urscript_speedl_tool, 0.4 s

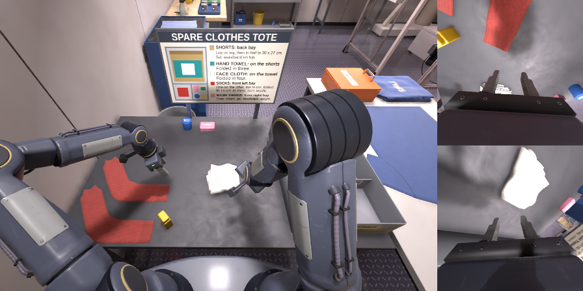R 109 660 407, -3 87 49, -66 -38 65, 46. L -223 656 454, 22 97 9, -32 -2 95, 48. Base. Head 0 49. Camera 784, 0 75 66, 100 0 0

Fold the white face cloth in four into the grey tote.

speedl(in_tool([-0.044, 0.004, 0.000, 0.11, 0.25, -0.64]), a=5) # right
rq_move(141) # right
speedl(in_tool([-0.066, -0.001, 0.021, 0.01, -0.05, -0.06]), a=5) # left
rq_move(138) # left
set_base([0.000, 0.000, 0.000])
set_head([0.00, 0.00])
